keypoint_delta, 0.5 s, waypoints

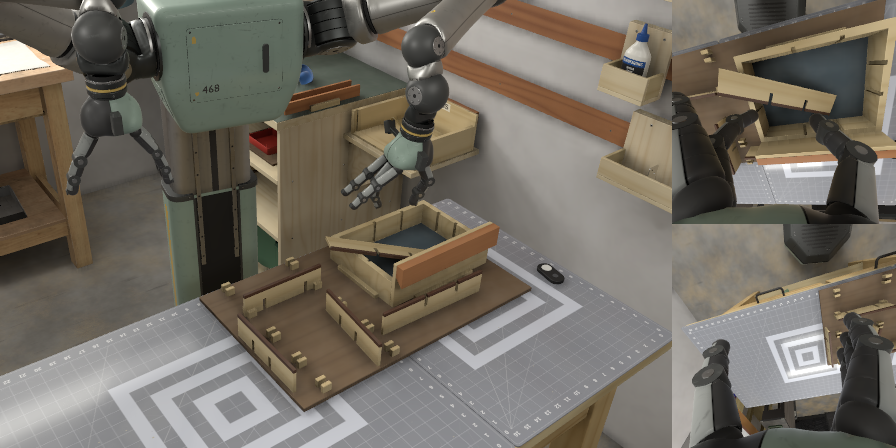R -332 590 1043, 0 100 0, 90 0 44, 126, tips 0 -75 145, 23 74 147, 0 74 147, -23 74 147. L 144 722 1224, -15 99 6, 92 12 37, 60, tips 0 39 145, 23 -101 131, 0 -38 147, -23 -102 129. Base. Camera 890, 2 54 84, 100 -4 0

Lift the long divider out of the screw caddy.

R500500500i500500500m500500500 L479527508423497508541495420t500499500i500498499m500501500r500500500 B500500500
